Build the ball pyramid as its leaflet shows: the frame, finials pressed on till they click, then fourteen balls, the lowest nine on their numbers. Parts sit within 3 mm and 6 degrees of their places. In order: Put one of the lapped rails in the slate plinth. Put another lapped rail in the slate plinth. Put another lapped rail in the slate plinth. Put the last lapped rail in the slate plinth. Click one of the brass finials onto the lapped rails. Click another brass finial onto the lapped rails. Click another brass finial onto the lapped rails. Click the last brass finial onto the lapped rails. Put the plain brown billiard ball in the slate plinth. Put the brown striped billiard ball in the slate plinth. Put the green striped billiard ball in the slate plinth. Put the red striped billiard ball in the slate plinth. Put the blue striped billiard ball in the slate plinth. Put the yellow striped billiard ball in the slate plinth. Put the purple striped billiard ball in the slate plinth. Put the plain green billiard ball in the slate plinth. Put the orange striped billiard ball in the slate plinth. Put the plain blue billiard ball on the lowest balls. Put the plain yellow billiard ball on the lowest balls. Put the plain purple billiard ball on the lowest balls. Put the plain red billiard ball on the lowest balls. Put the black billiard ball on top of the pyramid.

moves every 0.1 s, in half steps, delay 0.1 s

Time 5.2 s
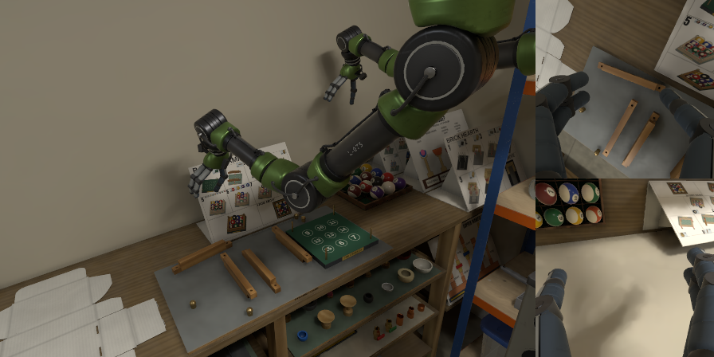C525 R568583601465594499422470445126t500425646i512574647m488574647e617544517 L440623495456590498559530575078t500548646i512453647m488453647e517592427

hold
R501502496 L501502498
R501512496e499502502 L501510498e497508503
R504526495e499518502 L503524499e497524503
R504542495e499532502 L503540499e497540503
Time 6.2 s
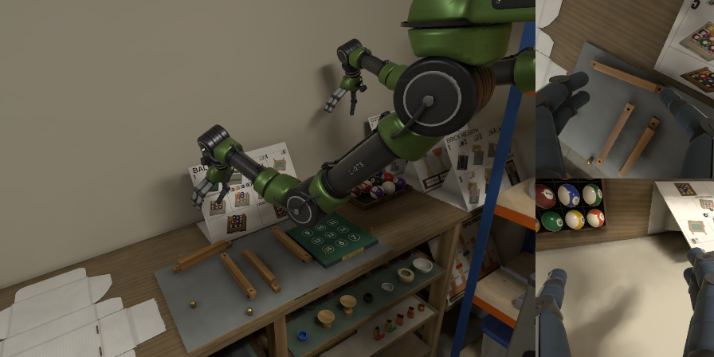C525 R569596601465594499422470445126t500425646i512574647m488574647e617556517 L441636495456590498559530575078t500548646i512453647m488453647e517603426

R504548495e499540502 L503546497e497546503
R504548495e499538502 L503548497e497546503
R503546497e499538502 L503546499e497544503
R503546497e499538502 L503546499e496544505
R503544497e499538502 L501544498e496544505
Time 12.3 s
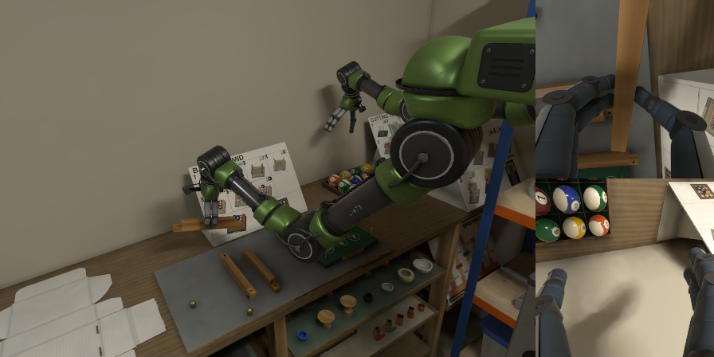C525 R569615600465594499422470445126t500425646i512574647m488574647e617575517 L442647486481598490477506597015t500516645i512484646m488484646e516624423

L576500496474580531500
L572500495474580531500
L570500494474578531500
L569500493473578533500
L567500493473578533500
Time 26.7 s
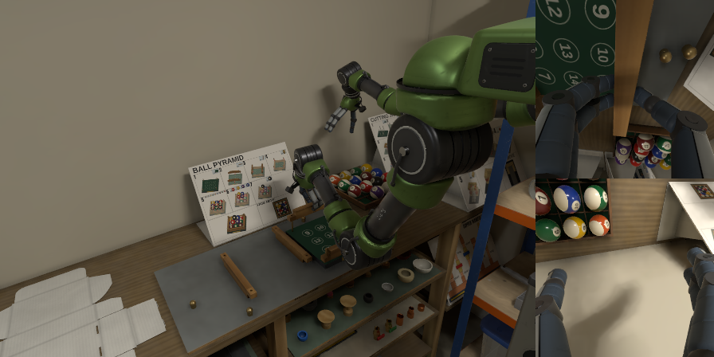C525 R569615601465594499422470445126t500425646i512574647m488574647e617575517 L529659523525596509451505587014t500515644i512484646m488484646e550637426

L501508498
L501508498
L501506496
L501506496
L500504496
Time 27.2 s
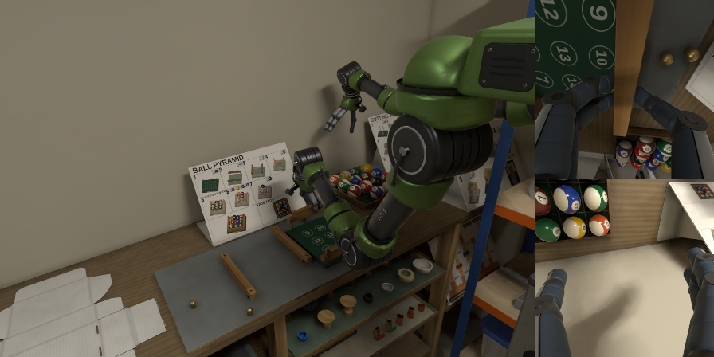C525 R569615601465594499422470445126t500425646i512574647m488574647e617575517 L529662523525596508452505587014t500516644i512484646m488484646e550637426

L499502497
hold
hold
L501498498
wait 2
L501500498
L501506498
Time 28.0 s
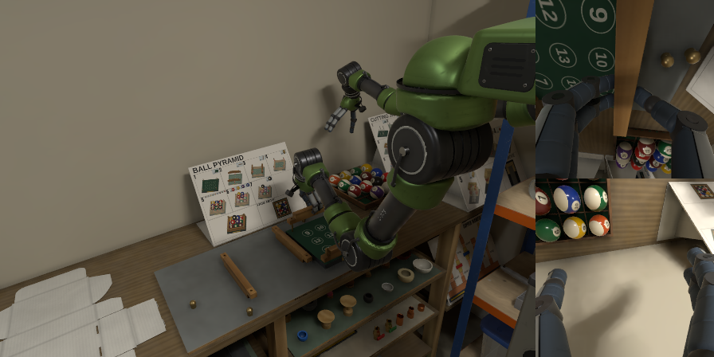C525 R569615600465594499422470445126t500425646i512574647m488574647e617575517 L529662522525596508452505587014t500516644i512484646m488484646e550637425

L501522498
L501538498
L501548498
L501546498
L501532498
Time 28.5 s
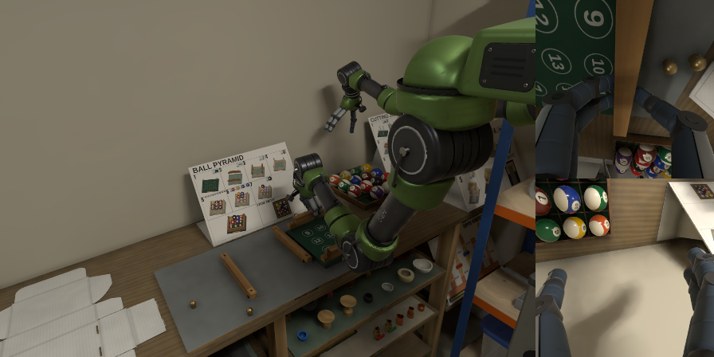C525 R569615600465594499422470445126t500425646i512574647m488574647e617575517 L529668523525596508452505587014t500516644i512484646m488484646e551638424

hold
hold
hold
hold
Lt500487495i500513495m500513495
L501498498t500496499i500505499m500504499
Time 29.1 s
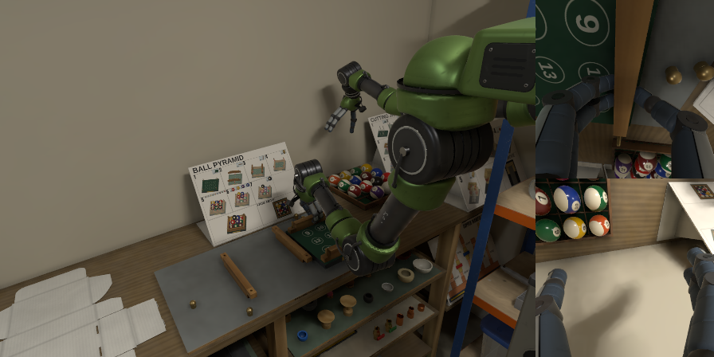C525 R569615600465594499422470445126t500425646i512574647m488574647e617575517 L529672523525596508452505587014t500516644i512484646m488484646e551639423

Lt500501500i500499500m500499500
L501494498t500502500i500498500m500498500
L501472498t500503500i500497500m500497500
L497446497499498502500t500504500i500496500m500496500
L480426480499486504500t500513500i500488500m500488500
L460426458499472504500t500514501i500486500m500487500
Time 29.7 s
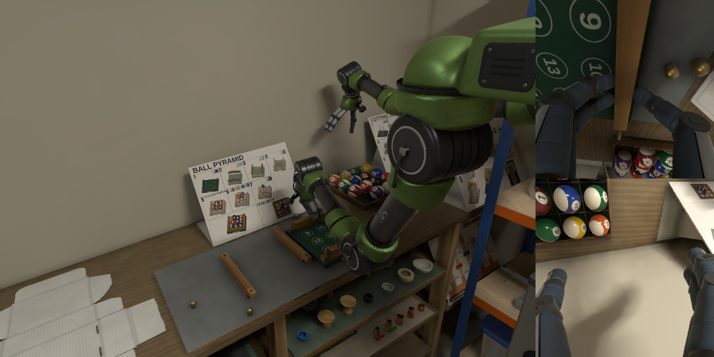C525 R569615601465594499422470445126t500425646i512574647m488574647e617575517 L529668522525597508451505587022t500519644i512481647m488481646e551638424

L438448432498456506500m500489500
L422474418495446507500
L414492411493440508500
L411498407491438507500t500501500
L411500407491438507500t500501500
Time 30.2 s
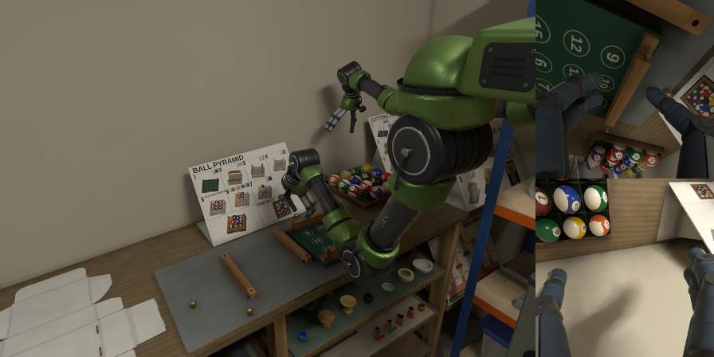C525 R569615600465594499422470445126t500425646i512574647m488574647e617575517 L515658509517598513426504567049t500533645i512467647m488468647e550641418

L410500409491438507500
L410500409491438507500
L408498408489438507500
L408500408487438506500
L408500408488438504500
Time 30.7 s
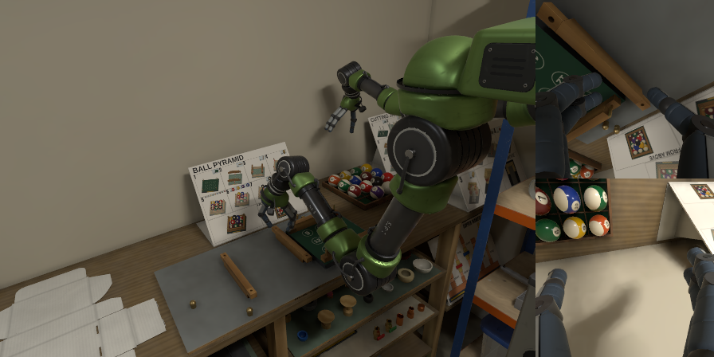C525 R569615600465594499422470445126t500425646i512574647m488574647e617575517 L497658491507599513405503530050t500534645i512467647m488468647e548643412

L408500408488438504500
L408500408489438502500
L408500408487436501500
L411504412487438500500
L424522423489446500500
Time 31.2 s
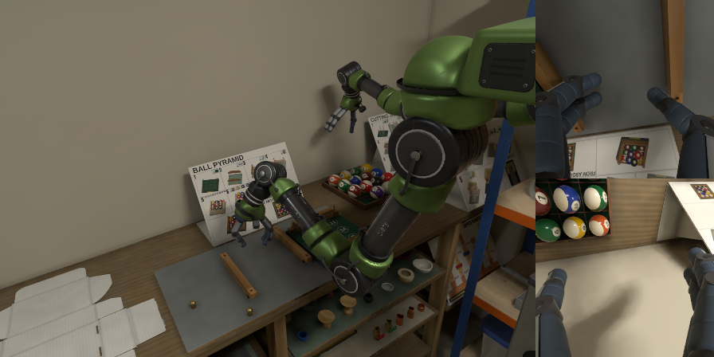C525 R569615600465594499422470445126t500425646i512574647m488574647e617575517 L474658469500600506403502477050t500534645i512467647m488467647e541641411

L439544439492458499500
L464556463494476500500
L485554482
L498536495499498502500
hold
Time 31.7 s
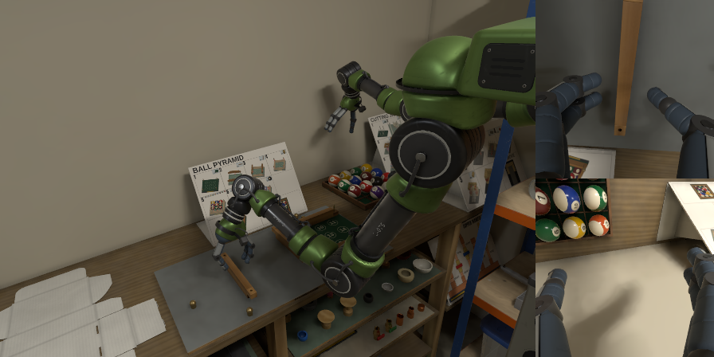C525 R569615600465594499422470445126t500425646i512574647m488574647e617575517 L462667457501600500413501451050t500534645i512467647m488467647e537640410

hold
L503500499
hold
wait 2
L503514499t500492500i500509500m500508500
L502528501t500488500i500512500m500512500
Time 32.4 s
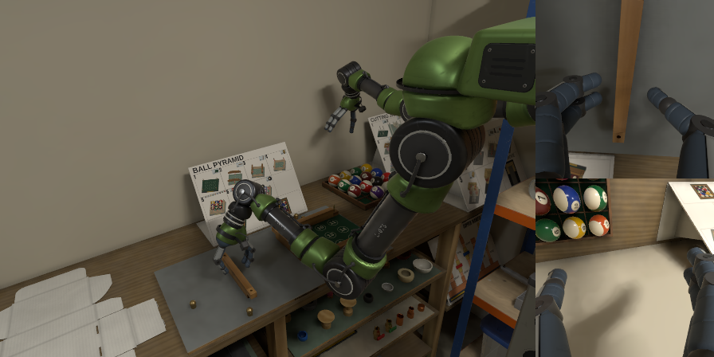C525 R569615600465594499422470445126t500425646i512574647m488574647e617575517 L462670457500600500413500451050t500534645i512467647m488467647e537641409

L502538501t500488500i500512500m500512500
L500536500t500488500i500512500m500512500
L500524500t500497499i500503499m500502499
Lt500489496i500509497m500508497
Lt500496500i500505500m500505500
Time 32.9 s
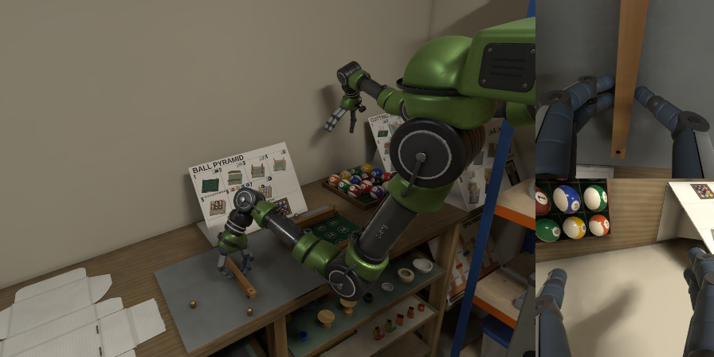C525 R569615600465594499422470445126t500425646i512574647m488574647e617575517 L462677457500600500413500451020t500519645i512482647m488482647e539641408

Lt500491497i500507498m500507498
L503498499t500484493i500514495m500513496
Lt500477488i500519492m500518492
Lt500479490i500518493m500517493
L503494499m500518493
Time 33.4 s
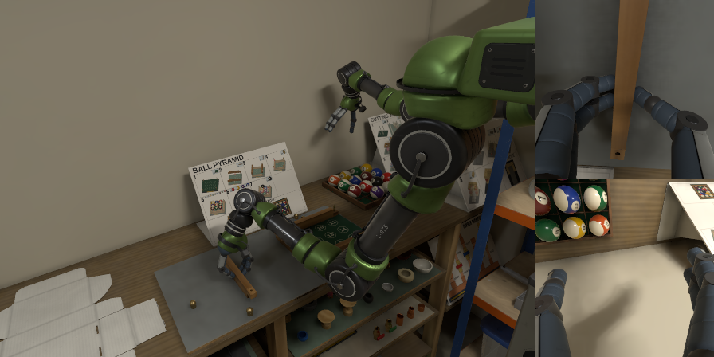C525 R569615600465594499422470445126t500425646i512574647m488574647e617575517 L462677457500600500413500451014t500515644i512484646m488484646e539641408

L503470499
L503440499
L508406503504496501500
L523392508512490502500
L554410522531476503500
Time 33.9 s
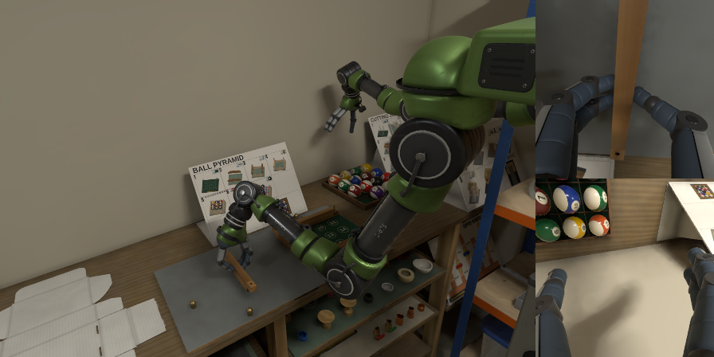C525 R569615600465594499422470445126t500425646i512574647m488574647e617575517 L462671457500600500413500451014t500515644i512484646m488484646e537641409

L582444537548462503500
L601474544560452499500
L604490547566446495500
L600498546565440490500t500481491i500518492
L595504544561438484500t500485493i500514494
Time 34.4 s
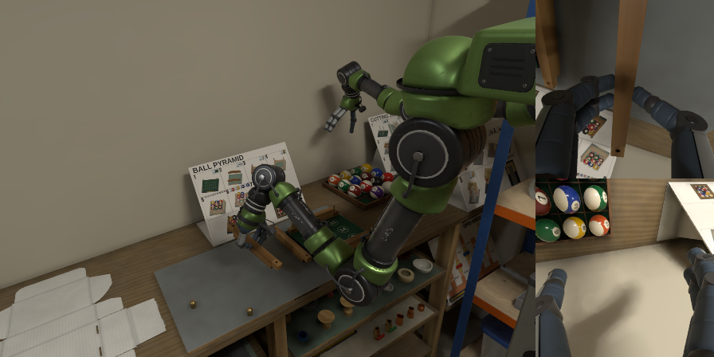C525 R569615600465594499422470445126t500425646i512574647m488574647e617575517 L478656466493594534430520431004t500509641i512489645m488489644e545644405

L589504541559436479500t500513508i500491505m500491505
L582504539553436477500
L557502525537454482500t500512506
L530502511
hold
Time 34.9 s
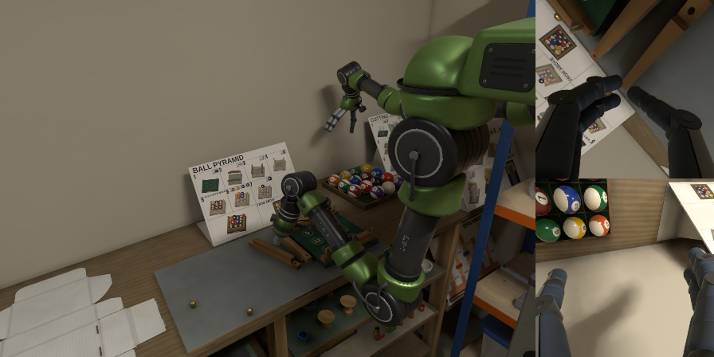C525 R569615600465594499422470445126t500425646i512574647m488574647e617575517 L496656476480574564470557424008t500513645i512488646m488488646e558648394

hold
hold
L495496509508488495500t500506500i500494500m500494500
L486494520517474489500t500514500i500486500m500486500
L475492533526458482500t500519500i500481500m500481500
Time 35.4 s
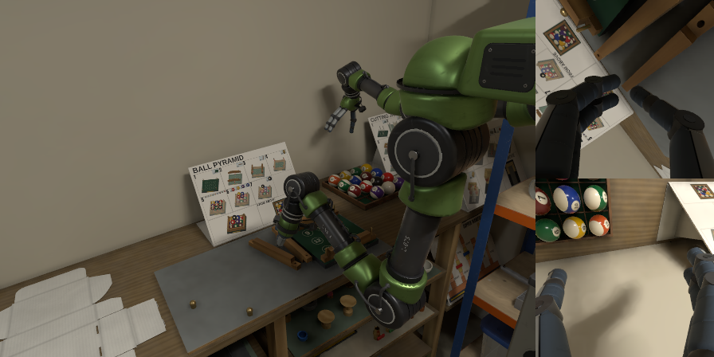C525 R569615600465594499422470445126t500425646i512574647m488574647e617575517 L497656477478572566475561425013t500515645i512486647m488486647e558648393

L468492541532448476500
L463492542535440470500
L461494537531436467500
L464496529528434464500
L466500524527434463500
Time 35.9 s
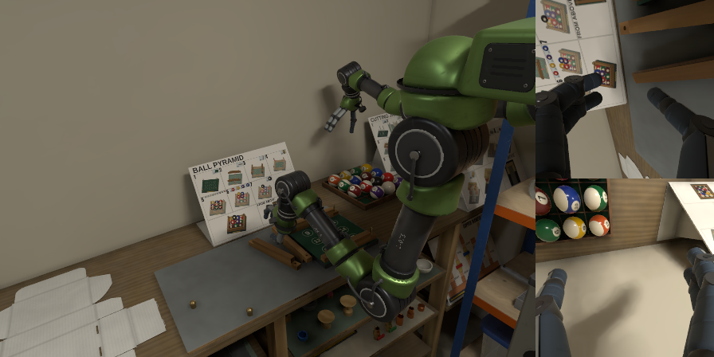C525 R569615600465594499422470445126t500425646i512574647m488574647e617575517 L489655486464562569516577439050t500534645i512467647m488467647e554647398

L470504519525434460500
L472506513522434457500
L476510508519434454500
L481514506515434452500
L489518502512436451500
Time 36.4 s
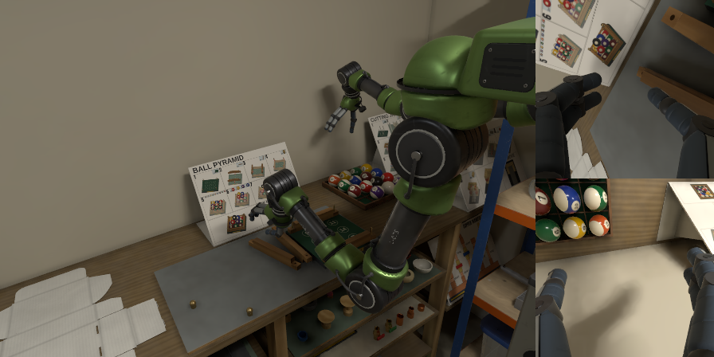C525 R569615600465594499422470445126t500425646i512574647m488574647e617575517 L482656490450564558563573474050t500534645i512467647m488467647e549645403

L494518500509436448500
L501520498506436444500
L508520496503436441500
L518520496499438440500
L525516495495440438500
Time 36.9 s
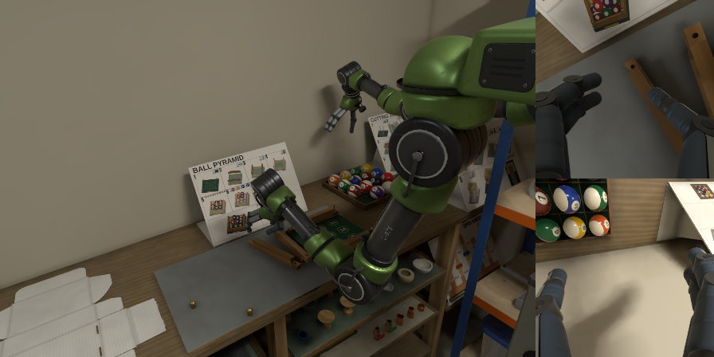C525 R569615600465594499422470445126t500425646i512574647m488574647e617575517 L481661490455581538590541518050t500534645i512467647m488467647e543643407

L532514495491442437500
L536510494490444435500
L540508496486446433500
L542506496485452437500
L537510497486462450500
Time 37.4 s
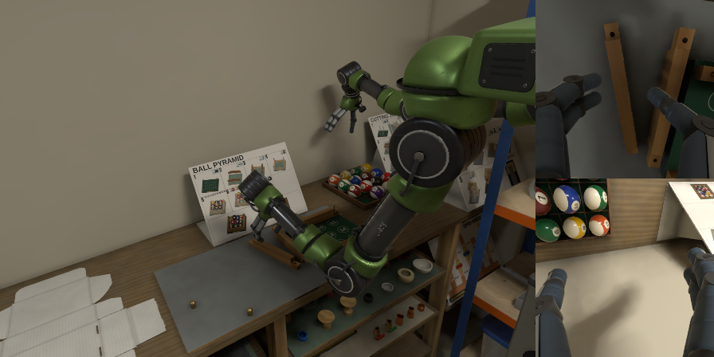C525 R569615600465594499422470445126t500425646i512574647m488574647e617575517 L488665489488597518582500557051t500534645i512467647m488467647e538640411

L529514498492474465500
L518512498495486479500
hold
hold
hold
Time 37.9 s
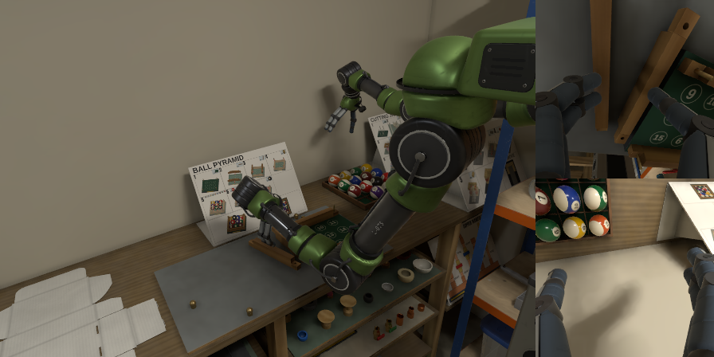C525 R569615600465594499422470445126t500425646i512574647m488574647e617575517 L494667489511599511568484572051t500534645i512467647m488467647e536639412

L503512497501500503500
L504522495
L504526495
L501520496
L498510495
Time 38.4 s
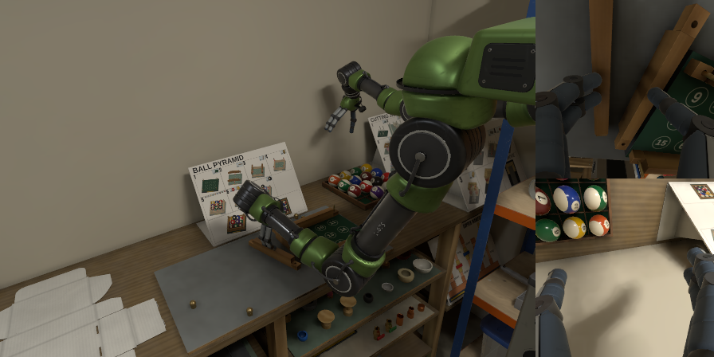C525 R569615600465594499422470445126t500425646i512574647m488574647e617575517 L494671488510599512568484572050t500534645i512467647m488467647e537640411

L493508491
L490508488
L487508484m500497501
L487510484i500496501m500496501
L487512484i500495501m500495501
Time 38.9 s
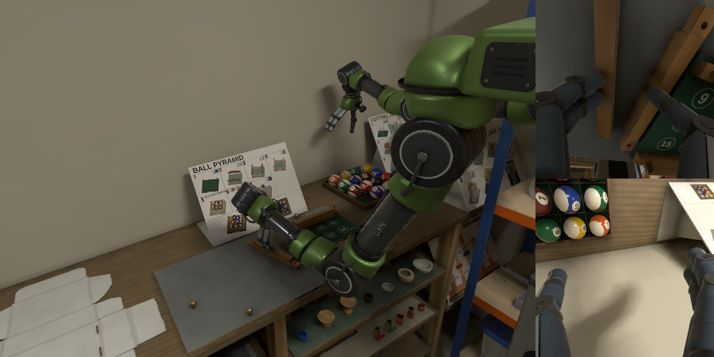C525 R569615600465594499422470445126t500425646i512574647m488574647e617575517 L493671486510599511568485572048t500534645i512470646m488470646e537640410

L488514485i500495501
L490512488m500498501
L490504486m500501500
L491498484500500500500i500501500
L486488480493500506500i500502500
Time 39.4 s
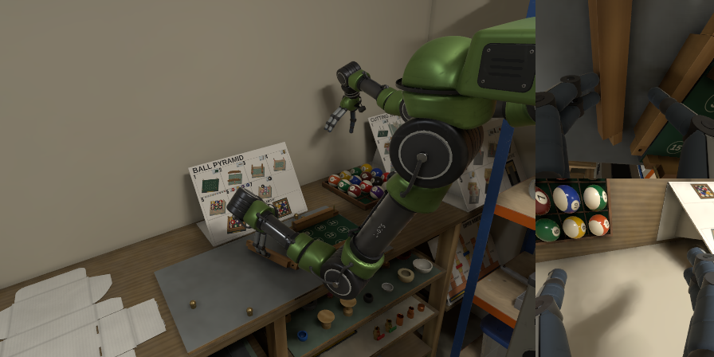C525 R569615601465594499422470445126t500425646i512574647m488574647e617575517 L490674483510599512568484572053t500534645i512464647m488465647e536640409

L482478479486500514500i500503500
L480474478483500517500m500501500
L484476481484500515500
L490484486488500510500
L496490492
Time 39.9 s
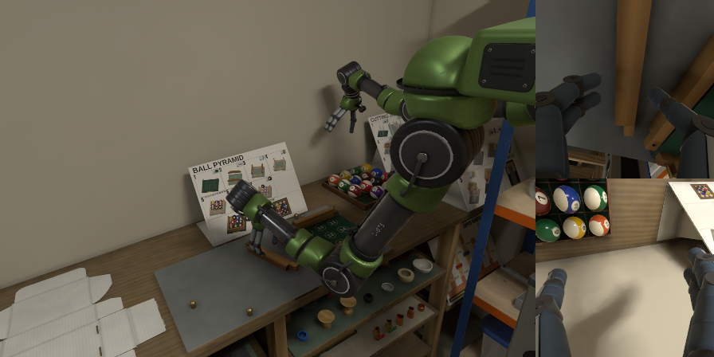C525 R569615600465594499422470445126t500425646i512574647m488574647e617575517 L485670479501600502569498573051t500534645i512467647m488467647e535640410

L500496496
hold
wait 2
L511510510500498500500
L521522523500496500500
L528532527500494500500
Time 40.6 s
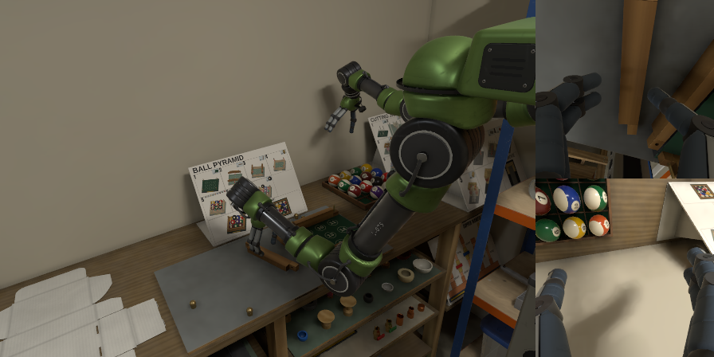C525 R569615600465594499422470445126t500425646i512574647m488574647e617575517 L485669479500600500568500573051t500534645i512467647m488467647e535640410

L524532526
L515528516502496501500
L508522507
hold
hold
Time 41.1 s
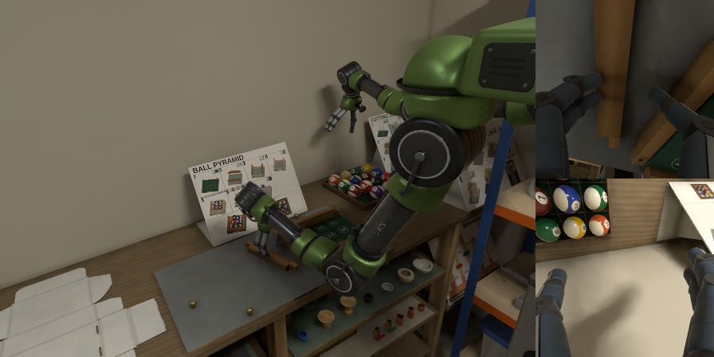C525 R569615600465594499422470445126t500425646i512574647m488574647e617575517 L489676484500600500566500575051t500534645i512467647m488467647e538640411

L498508495
L495508490
L492510486
L492510486
L492514486i500498500
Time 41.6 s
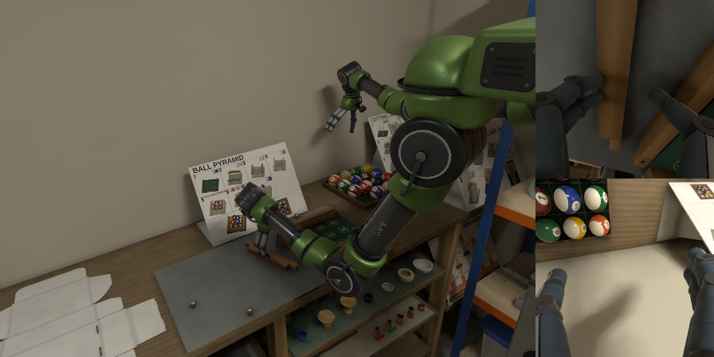C525 R569615600465594499422470445126t500425646i512574647m488574647e617575517 L488676483499600500566501575049t500534645i512468646m488468646e538640410

L493516489
L495516490m500499501
L497514490i500500501
L496508492i500501500
L496504492i500501500m500501500
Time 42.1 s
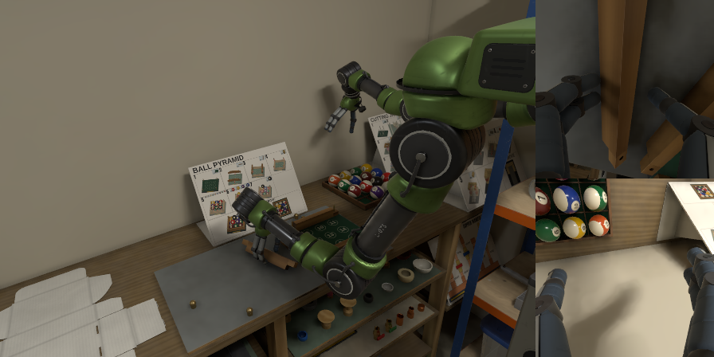C525 R569615600465594499422470445126t500425646i512574647m488574647e617575517 L487679481500600500566500575051t500534645i512466646m488466647e538641409

L493496489
L492486486503500503500
L493474485509500510500
L495466485515500518500
L497462486520500522500
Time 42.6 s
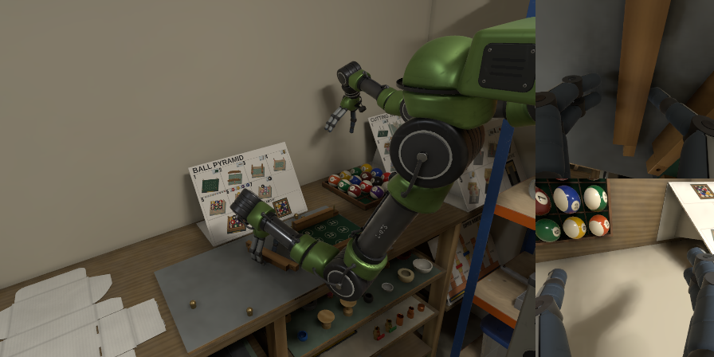C525 R569615600465594499422470445126t500425646i512574647m488574647e617575517 L485678479498600502566500575051t500535645i512467646m488467647e538641408

L498462489521500525500
L500466489518500520500
L500474494513500516500
hold
L501494498
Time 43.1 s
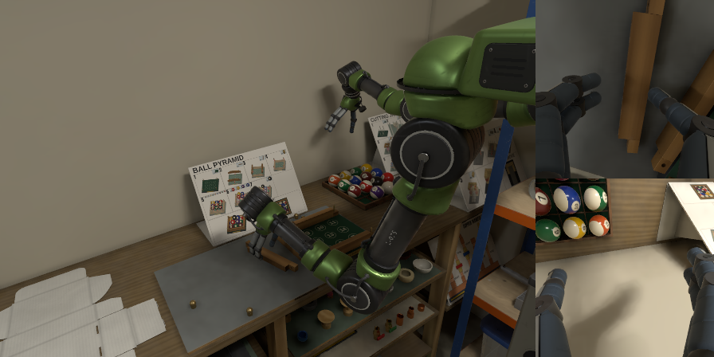C525 R569615600465594499422470445126t500425646i512574647m488574647e617575517 L484671477483597515566500575051t500535645i512467646m488467647e544645401

hold
hold
hold
L507502505494500498500
L512508513488502493500
L519514524479502488500
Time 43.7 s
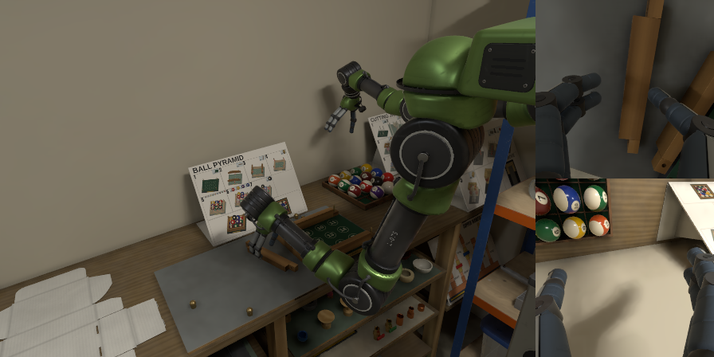C525 R569615600465594499422470445126t500425646i512574647m488574647e617575517 L484670477481597516566500575051t500535645i512467646m488467647e545645401

L523518530474502484500
L522518532472500483500
L522518527475500487500
L515518518482500491500
L510520508
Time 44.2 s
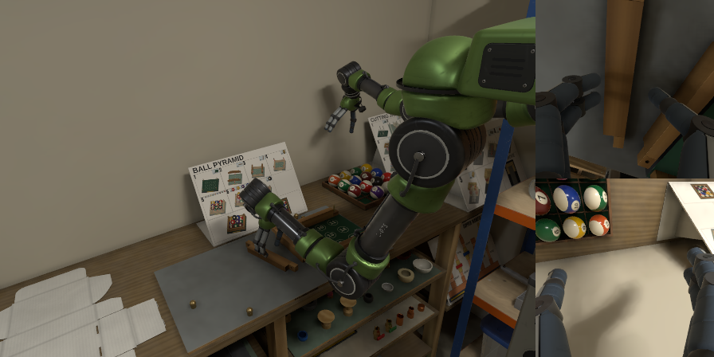C525 R569615600465594499422470445126t500425646i512574647m488574647e617575517 L488674482491600500567506574051t500535645i512467646m488467647e539641410

L504522501
L503518499
L501518498501500498500
hold
L498516493
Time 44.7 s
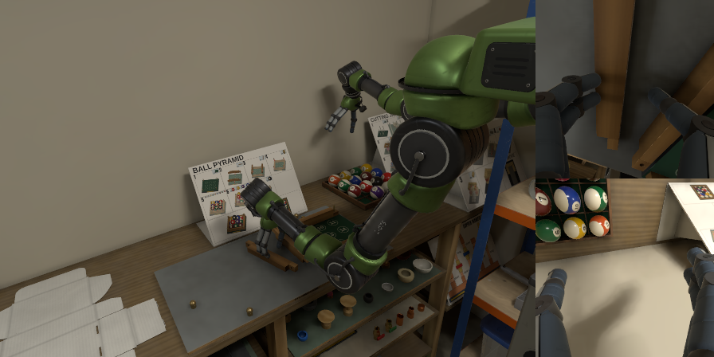C525 R569614600465594499422470445126t500425646i512574647m488574647e617575517 L489677484493600493567510574052t500535645i512466646m488466646e538640413

L495514490504502495500i500501501m500502501
L493514489
hold
hold
hold
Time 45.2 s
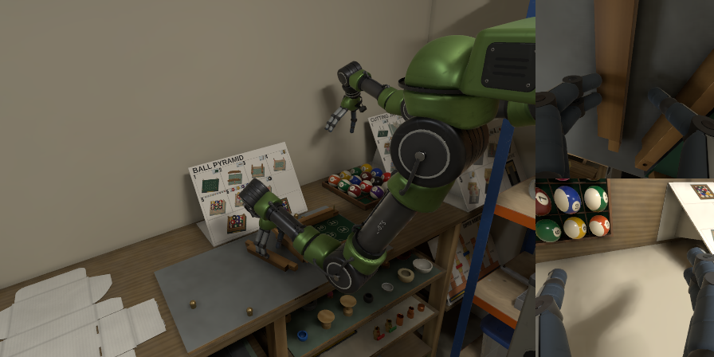C525 R569615600465594499422470445126t500425646i512574647m488574647e617575517 L489677483494600493567509573051t500535645i512467646m488467646e538640412

Li500503501m500504501
Li500504501
L504506500m500505501
L504506500503500497500i500505500
L501508496506500496500i500505500m500506500
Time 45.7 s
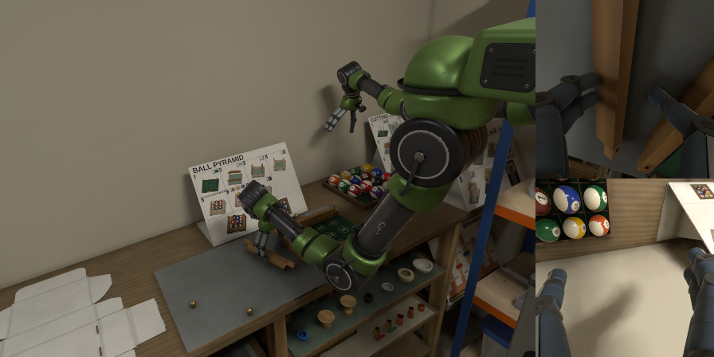C525 R569615600465594499422470445126t500425646i512574647m488574647e617575517 L488677483494600494567509573053t500535645i512464647m488465647e538640412

L496508492507500494500i500506500
L493510489509500493500
L493512489509500493500i500505500m500505500
L495512490510500491500
L493510491510500491500i500501499
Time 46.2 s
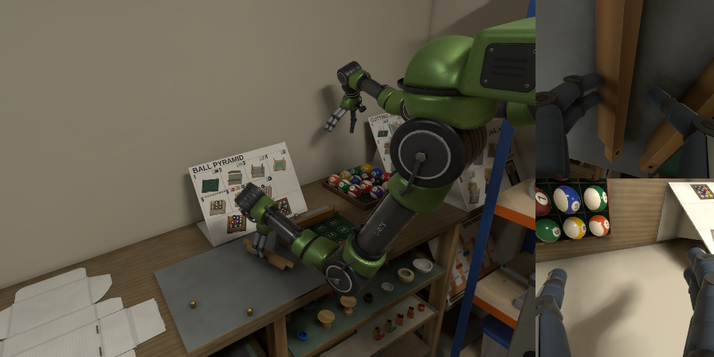C525 R569615600465594499422470445126t500425646i512574647m488574647e617575517 L487678481497600497567504574050t500535645i512468647m488468647e537640411

L493504489509500493500i500498499m500501499
L493504489507500494500m500498499
L492502486i500497500m500497500
L489498483503500499500m500497500
L487484483504500506500t500499500m500498500
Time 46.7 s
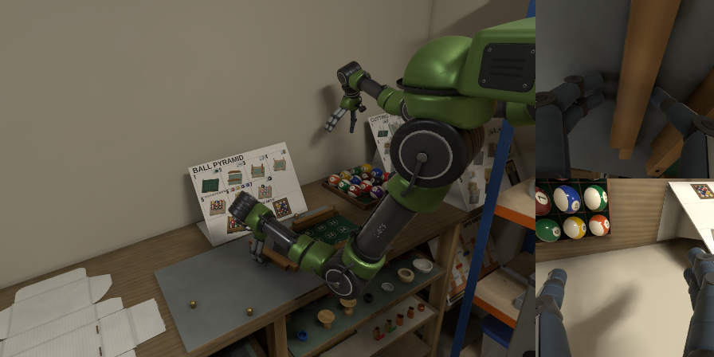C525 R569615600465594499422470445126t500425646i512574647m488574647e617575517 L486680480502600503568496574049t500535645i512468646m488469646e536641409

L489470483507500511500
L495458485513500522500
L499454487519500528500
L503460491519498528500
L503468492517498523500
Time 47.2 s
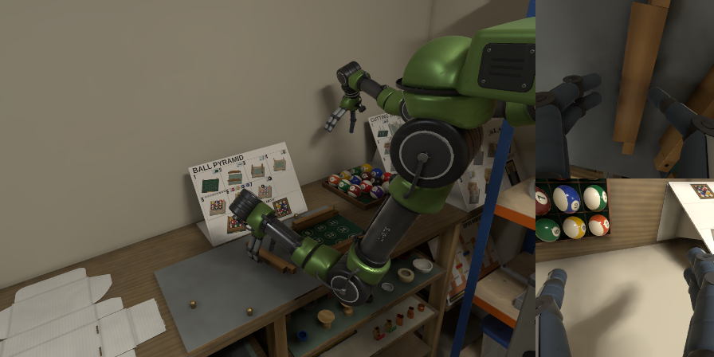C525 R569615600465594499422470445126t500425646i512574647m488574647e617575517 L483674477492599510568498573050t500534645i512467646m488467646e540643404

L501480496510500514500
hold
hold
hold
hold
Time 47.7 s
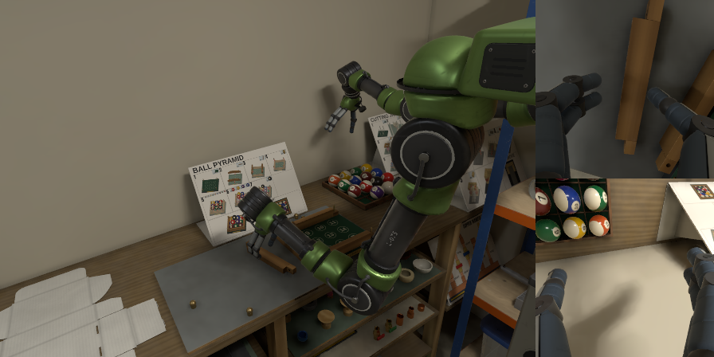C525 R569615600465594499422470445126t500425646i512574647m488574647e617575517 L483670476481597518568500574050t500534645i512467646m488467646e544645401

hold
hold
hold
L506502502494500500500t500495500i500505500m500505500
L508506507488502498500
L512510513478502496500t500495500m500505500
